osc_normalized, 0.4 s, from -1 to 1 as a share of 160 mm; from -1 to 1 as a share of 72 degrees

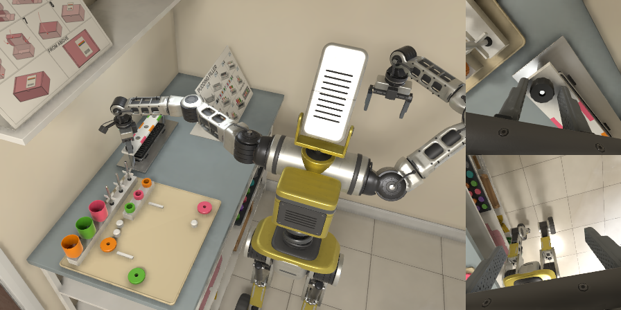R 366 -171 415, 0 0 -100, 0 -100 0, 110. L 139 764 122, 0 0 -100, 76 66 0, 42. Base. Camera -845 -34 1250, 68 23 -70, 34 -94 2

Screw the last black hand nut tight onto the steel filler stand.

[0.000, 0.000, 0.000, 0.000, 0.000, 0.000, -1.00, -0.004, -0.001, 0.000, -0.001, 0.001, 0.638, 0.96, 0.000, 0.000, 0.000]
